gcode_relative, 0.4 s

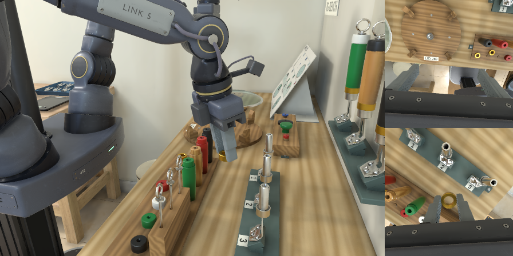R 553 -120 166, 16 14 -98, 65 -76 0, 28. L 429 294 322, 0 0 -100, 0 -100 0, 110. Base. Camera 637 -640 421, -26 89 -37, 96 27 -3

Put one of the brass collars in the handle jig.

T1 G91 G1 X55.6 Y-41.5 Z12.1 A0.0 B0.0 C0.0 S0.0
